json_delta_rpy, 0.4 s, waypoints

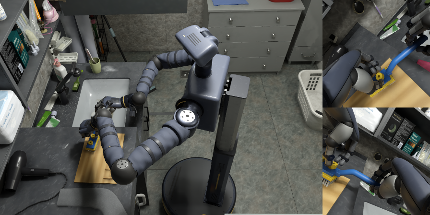R 535 146 1096, 57 32 -76, 75 18 64, 11, tips 15 34 125, 21 59 125, 5 59 125, -13 58 122, -28 56 110. L 522 267 1093, 0 -1 -100, -100 -1 0, 22, tips 15 -28 124, 23 -66 126, 6 -65 125, -10 -40 66, -22 -39 59. Base. Camera -105 979 2323, 22 -60 -77, -95 -30 -3

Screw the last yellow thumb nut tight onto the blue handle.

{"right": {"position": {"x": 0.0, "y": -0.8, "z": -0.3}, "grip": 0.00, "thumb": {"thumb_x": 1.4, "thumb_y": 19.2, "thumb_z": -6.3}, "index": {"index_x": -0.6, "index_y": -13.7, "index_z": -5.1}, "middle": {"middle_x": -0.6, "middle_y": -4.0, "middle_z": -1.8}, "ring": {"ring_x": 1.1, "ring_y": -3.1, "ring_z": -0.7}, "little": {"little_x": 0.1, "little_y": 0.0, "little_z": 0.0}}, "left": {"position": {"x": 0.7, "y": -0.2, "z": -5.1}, "rotation": {"roll": 0.2, "pitch": -0.3, "yaw": 23.3}, "grip": 0.15, "thumb": {"thumb_x": -0.1, "thumb_y": -4.3, "thumb_z": -0.5}, "index": {"index_x": 0.0, "index_y": 5.0, "index_z": 0.0}, "middle": {"middle_x": 0.0, "middle_y": 4.5, "middle_z": 0.0}, "ring": {"ring_x": -0.1, "ring_y": 0.0, "ring_z": 0.0}, "little": {"little_x": 0.5, "little_y": -0.3, "little_z": 0.1}}}
